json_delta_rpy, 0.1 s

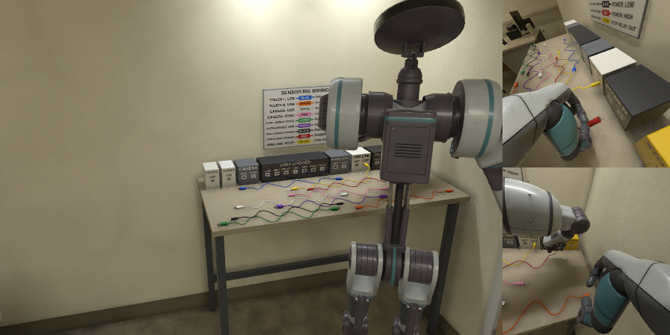R 533 -265 216, 2 26 -97, 100 -7 0, 11, tips 24 36 133, 26 80 135, 8 54 93. L 806 -54 62, 32 -3 -95, 47 -86 19, 0, tips 24 -47 134, 28 -66 136, 9 -56 79. Base. Camera -1293 136 817, 90 26 -36, 27 -96 -2

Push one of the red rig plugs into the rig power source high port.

{"left": {"position": {"x": 6.3, "y": 3.7, "z": -8.4}, "rotation": {"roll": -0.4, "pitch": 0.8, "yaw": 0.2}}}
